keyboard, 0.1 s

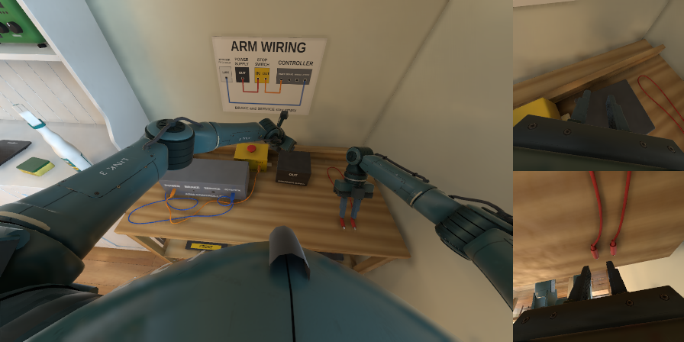R 325 556 289, -4 83 -55, 100 0 -7, 30. L 136 475 566, 49 72 50, 72 0 -70, 30. Base. Camera 612, 0 75 66, 100 0 0

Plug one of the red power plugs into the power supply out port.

R> a1 f9 s2
